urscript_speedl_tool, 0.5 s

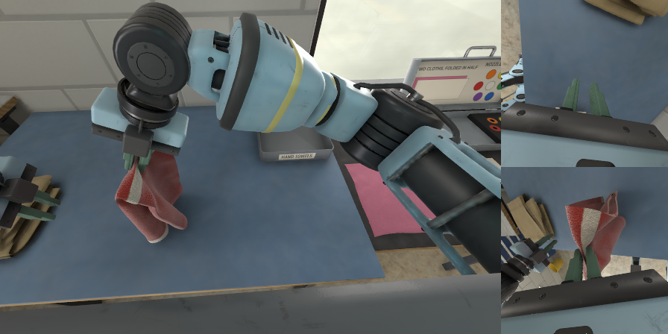R -199 274 223, -49 87 -4, 87 49 7, 8. L -417 383 190, -1 98 18, -10 -18 98, 20. Base. Head -4 52. Camera 1328, 0 79 62, 100 0 0

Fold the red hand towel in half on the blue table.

speedl(in_tool([0.000, 0.066, 0.037, 0.38, 0.00, 0.00]), a=5) # right
rq_move(245) # right
speedl(in_tool([0.000, 0.000, 0.000, 0.00, 0.00, 0.00]), a=5) # left
rq_move(209) # left
set_base([0.000, 0.000, 0.000])
set_head([0.00, 0.00])
